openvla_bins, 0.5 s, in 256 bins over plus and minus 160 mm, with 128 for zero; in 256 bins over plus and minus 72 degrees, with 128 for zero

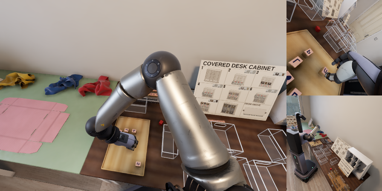R -60 222 543, 3 66 75, 99 10 -13, 17, tips 13 19 104, 13 60 105, 6 37 62, -8 34 56. Base. Head -20 49. Camera 612, 0 -66 -76

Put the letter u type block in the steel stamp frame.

126 137 139 128 128 128 55 128 128 128 128 128 128 128 128 128 128 128 128 128 128 128 128 128
